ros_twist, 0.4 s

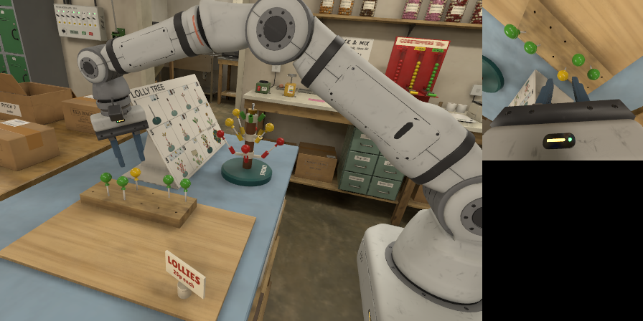R 735 -48 123, -12 -13 -98, 68 71 -17, 37. Base. Camera 322 466 421, 23 -88 -42, -95 -29 8

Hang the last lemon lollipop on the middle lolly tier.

twist: {linear: {x: -0.009, y: -0.007, z: -0.064}, angular: {x: 0.00, y: 0.00, z: 0.00}}
gripper: {position: 0.037}
cmd_vel: {linear: {x: 0.000, y: 0.000}, angular: {z: 0.000}}
